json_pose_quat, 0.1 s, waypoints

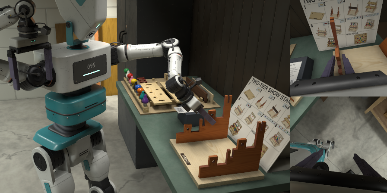R 180 -320 371, 0 0 -100, 0 -100 0, 128. L 611 281 122, 45 55 -71, 77 -63 0, 30. Base. Camera 1194 -1008 786, -55 75 -37, 80 60 2
{"right": {"position": [0.180, -0.320, 0.371], "rotation": [0.000, 1.000, -0.001, 0.000], "gripper": 0.128}, "left": {"position": [0.611, 0.281, 0.122], "rotation": [0.163, -0.835, -0.397, -0.344], "gripper": 0.030}, "base": [0.000, 0.000, 0.000]}

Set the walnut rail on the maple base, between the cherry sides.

{"right": {"position": [0.179, -0.321, 0.371]}, "left": {"position": [0.583, 0.267, 0.177], "rotation": [0.164, -0.834, -0.399, -0.344]}}
